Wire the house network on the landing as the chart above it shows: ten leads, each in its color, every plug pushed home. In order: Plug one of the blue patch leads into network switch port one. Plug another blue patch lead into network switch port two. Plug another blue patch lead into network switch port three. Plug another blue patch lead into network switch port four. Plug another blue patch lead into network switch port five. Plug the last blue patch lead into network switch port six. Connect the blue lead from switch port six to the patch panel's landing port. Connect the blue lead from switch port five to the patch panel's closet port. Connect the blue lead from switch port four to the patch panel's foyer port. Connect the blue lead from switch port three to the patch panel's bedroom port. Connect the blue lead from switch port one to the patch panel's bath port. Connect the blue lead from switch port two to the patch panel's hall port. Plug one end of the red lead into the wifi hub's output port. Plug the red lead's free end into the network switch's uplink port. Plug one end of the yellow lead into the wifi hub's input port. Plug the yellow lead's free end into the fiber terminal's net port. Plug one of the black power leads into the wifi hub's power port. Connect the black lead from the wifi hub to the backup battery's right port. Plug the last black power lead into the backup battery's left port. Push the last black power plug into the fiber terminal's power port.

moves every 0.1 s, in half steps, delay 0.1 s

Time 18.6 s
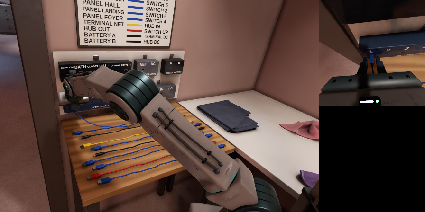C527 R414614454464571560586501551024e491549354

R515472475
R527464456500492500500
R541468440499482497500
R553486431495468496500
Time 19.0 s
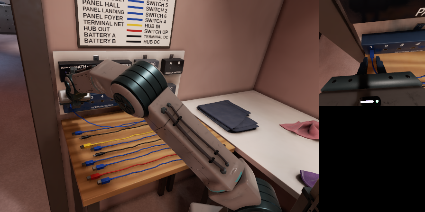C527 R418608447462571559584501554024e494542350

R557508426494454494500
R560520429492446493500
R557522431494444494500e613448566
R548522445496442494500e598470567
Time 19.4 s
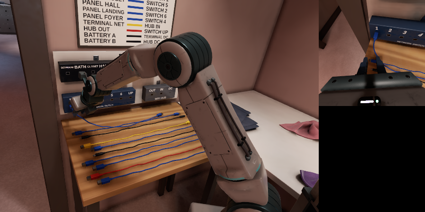C527 R430610432448575541562500578024e515525354

R539524460496440494500e582492576
R525524487496440499500
R513524511497442501500
R496522537499442504500
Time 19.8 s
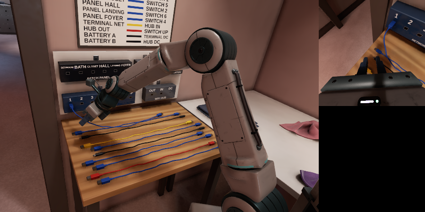C527 R437615425438577516525500597024e532522370

R486524554498440506500
R481528561497444508500
R478532554497450509500
R475536536499456508500
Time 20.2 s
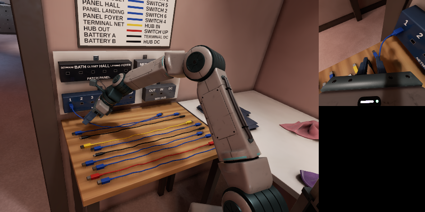C527 R434620436435575489483501599024e536536391

R474542521499462508500
R473544506498468506500
R474544495496472505500
R480534491499480504500
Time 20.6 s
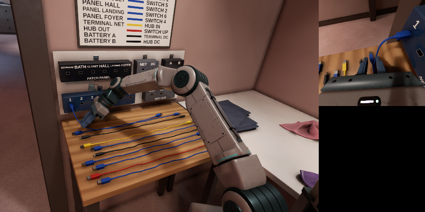C527 R429629440437572470458500591024e530555404

R487520494499490502500
hold
R498504499
hold
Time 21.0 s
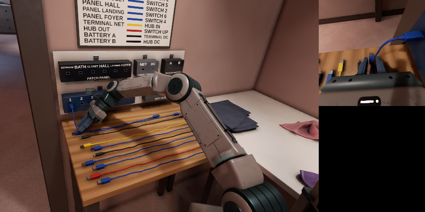C527 R427632438438571465451501587024e526562406

hold
hold
hold
R496506494500496500500
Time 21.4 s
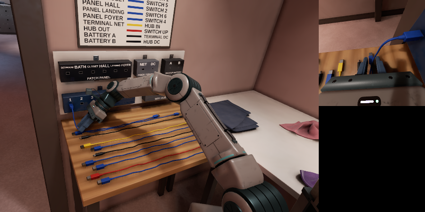C527 R427633439438571465451501587024e526562406

R492512491
R492516493500496500500
R497516497
R499516497
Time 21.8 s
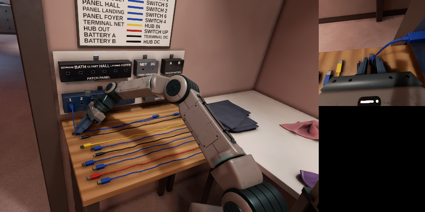C527 R425635437439571464449500586024e525564406

R498512499
R500506500
R502504501500500500476
hold
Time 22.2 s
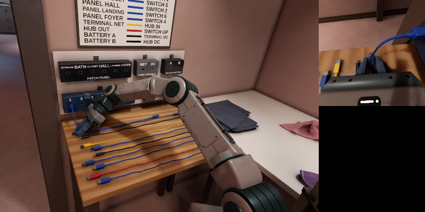C527 R425637437439571464449500586021e525566407

hold
hold
R502500501500502500500
R511488493500504500500
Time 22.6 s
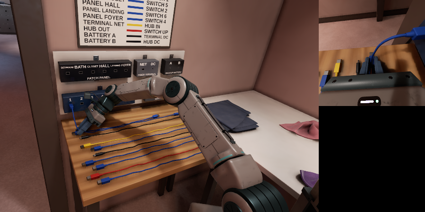C527 R425637437439571464449500586014e525565407

R523470482500510500500
R534446467502518501500
R543434460501526498500
R543438462501538496500
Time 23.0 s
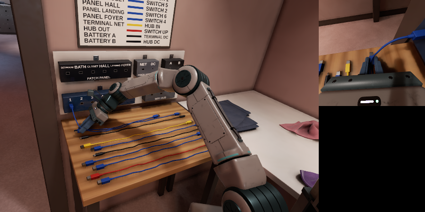C527 R431629432436571470458500591014e531555404

R534454467499548496500
R525468475500552494500
R518478485500554494500
R513480494500558494500
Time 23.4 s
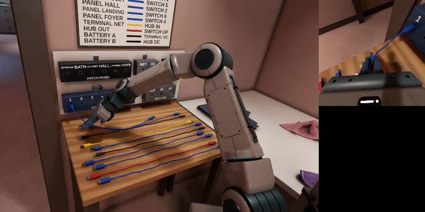C527 R437620426432573494492500600014e541534392

R509482499499558496500
R504480508501558496500
R499480521501558498500
R492478531502556501500
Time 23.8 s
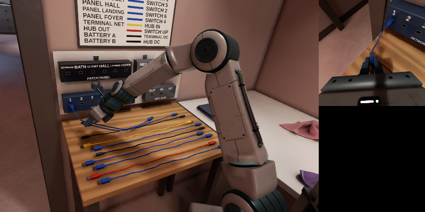C527 R439617427437574522533500594014e536524376

R488478540504552501500
R481480549503550503500e412512422
R478484554505552504500e403528425
R473490561506548502500e397546436
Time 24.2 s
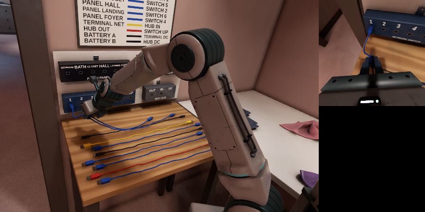C527 R436612436448573544566501575014e521522359

R468498563506540502500
R467510561504530501500
R469518555503522499500
R476516538503514499500
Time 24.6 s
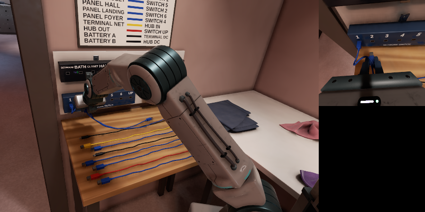C527 R430613448461571559584501555014e502533349

R486512523
R494504511
hold
hold
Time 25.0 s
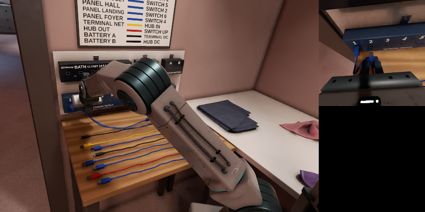C527 R427615453464571561586500551014e496541350

hold
R500500500500502500500
hold
hold
hold
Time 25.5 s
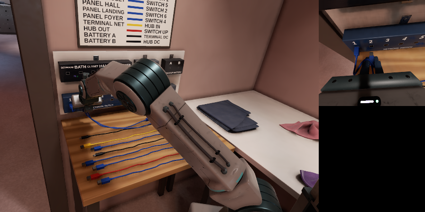C527 R427615453464571561586500550014e495541350

R499498502498500499500
R499496504497500497500
R497494508497498497500
R497494508497498497500
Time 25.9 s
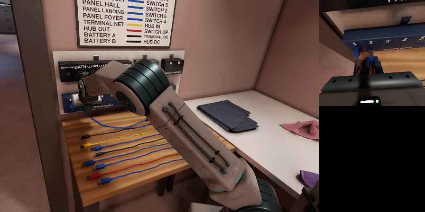C527 R427614454465572560586499551014e495541350

R497494509497500497500
R497496509497500497500
R495498509
R495500509
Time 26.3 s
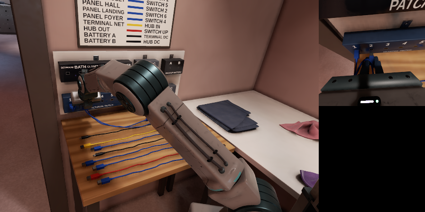C527 R426613455467574558586498551014e495543353

R494500511
R494502511
R494500511
R493500508
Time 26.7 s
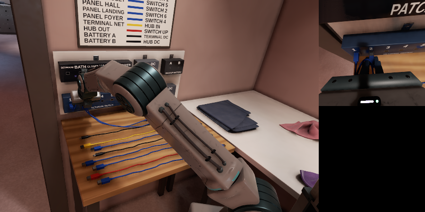C527 R425613458466574558586498551014e494544354

R492500510
R492500512
R492500512
R492500512
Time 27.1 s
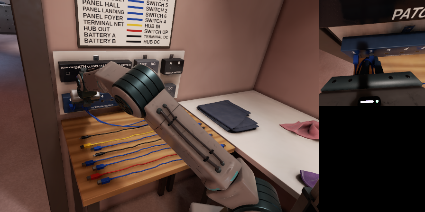C527 R424613459467574558586498551014e493546356

R489500515
R487500519
R487500521
R489500520
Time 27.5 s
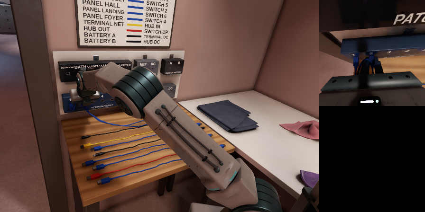C527 R424613460467575558586498551014e493548358

R486500523
R497504503500500500500
R497502503502500501500
hold
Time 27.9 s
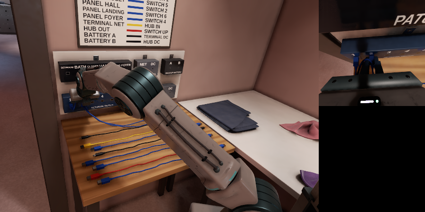C527 R424613460468575557586498551014e493548358

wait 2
R497502503
R497500503501500503500
R497500503503498503500
R497500501
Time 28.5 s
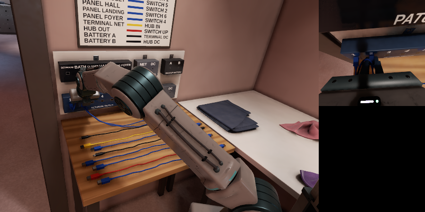C527 R424613460468575558586498551014e493547358

hold
hold
R500500500500500500500
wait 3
R500500500500500500510
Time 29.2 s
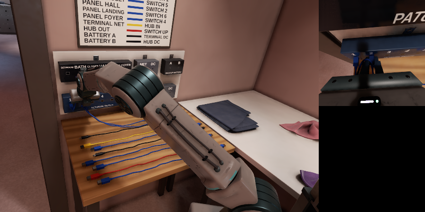C527 R424613460467574558586498551014e493547357

hold
hold
hold
R501496496
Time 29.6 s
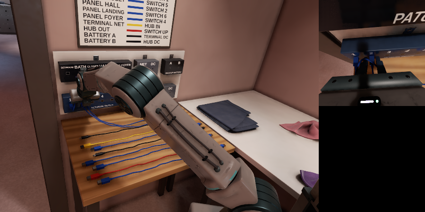C527 R424613460467574558586498551024e493547357

R507484485501500503500
R516470472505498504500
R532464454505492504500
R546472439501482503500
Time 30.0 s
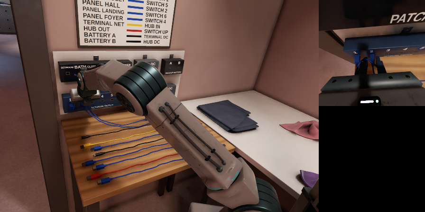C527 R425610458465573559586499552024e495543354

R561496432496466501500
R569520428493452496500
R569530426494444494500e629436561
R565532425494442494500e618458557
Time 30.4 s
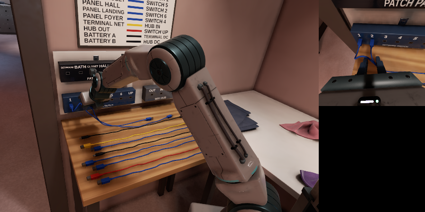C527 R437609444453573549572500569024e515525356

R564532431494442494500e604474556
R562534443495440496500e593488557
R556534453496440499500e579502560
R551532462499440502500
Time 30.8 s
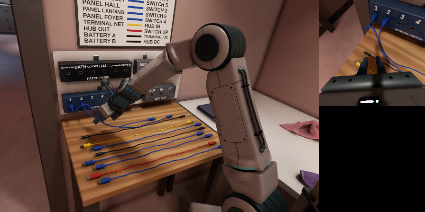C527 R450616430441577525538499593024e537519367

R542532474499440504500
R535534482497442508500
R524534485497446508500
R512532483497450508500
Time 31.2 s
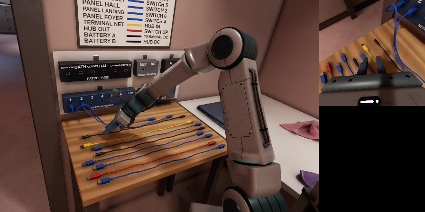C527 R460623423435576498496499600024e548522380

R494528479497456508500
R480526477498462506500
R469524473498468506500
R463520473497474503500
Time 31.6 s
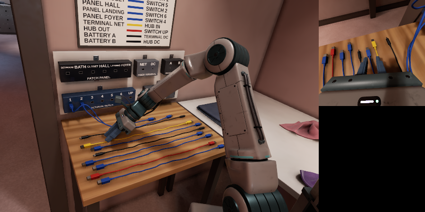C527 R460629419435572475464500593024e549530390

R472514484497484503500
R482506490499492502500
hold
hold
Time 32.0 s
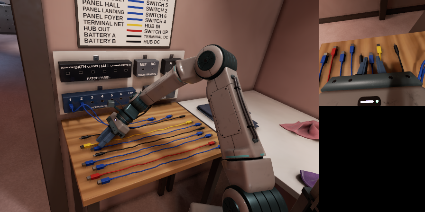C527 R454632415438570466452500588024e544536394

R500500500500500500500
hold
R498502499
R495508496500498500500
R491514495500496500500
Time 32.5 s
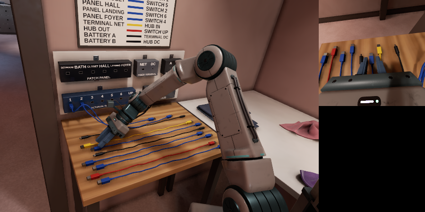C527 R454632415438571466451500587024e544536394

R493518496500496500500
R497516497
R500512500
R500510500
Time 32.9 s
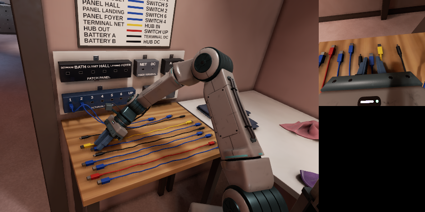C527 R452636414439571464449500586024e543538396

hold
R500504500500500500476
hold
hold
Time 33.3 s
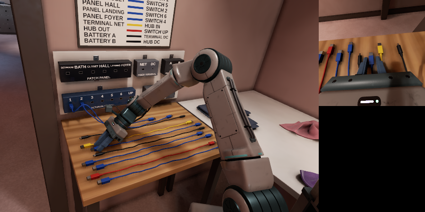C527 R452637414439570464449500586024e543539397

hold
hold
hold
hold
hold
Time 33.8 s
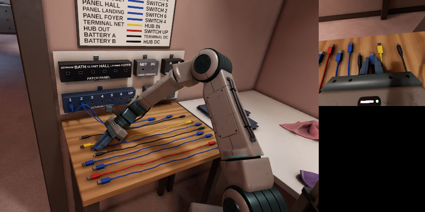C527 R452637414439570464449500586014e543539397

R501496498500502500500
R507480498500506500500
R512460502500512500500
R515438507501522498500
R513428513501534498500
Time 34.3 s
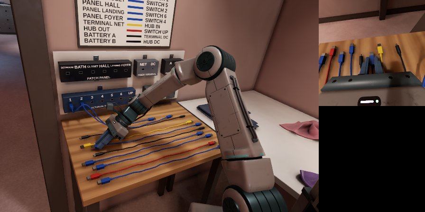C527 R453633414437570467453500588014e545535394

R507438523501544496500
R497458533499552496500
R488474540499556496500
R484480541502556494500
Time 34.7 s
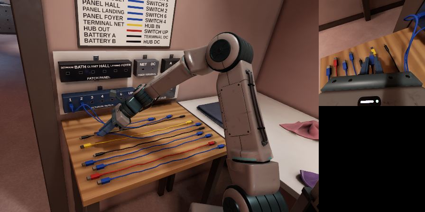C527 R455621419432572487482500598014e548525383

R483484545502556494500
R482484547501556496500
R483482549501558498500
R483482551500558500500
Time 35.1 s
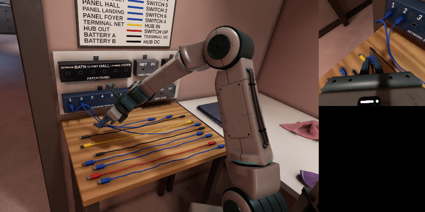C527 R451617428435574515523500597014e543521374

R480482552501556503500
R480482554503554503500
R479484556506552502500e405516436
R476486557506550502500e397530436
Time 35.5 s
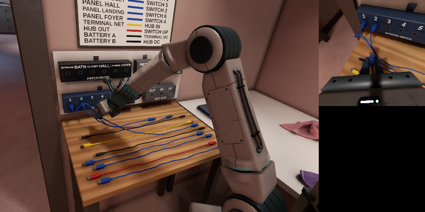C527 R447613439445573540559501580014e530520364

R473494561506544502500e397546448
R471506560504536501500e400558464
R473514556504526501500
R473518550502518501500
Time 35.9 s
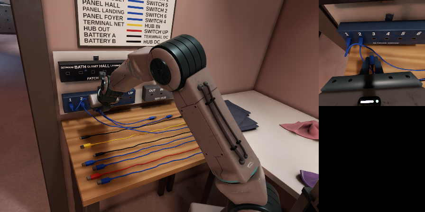C527 R442612451459571557582501558014e509529353

R482516534
R490510518501504498500
R499502508
hold
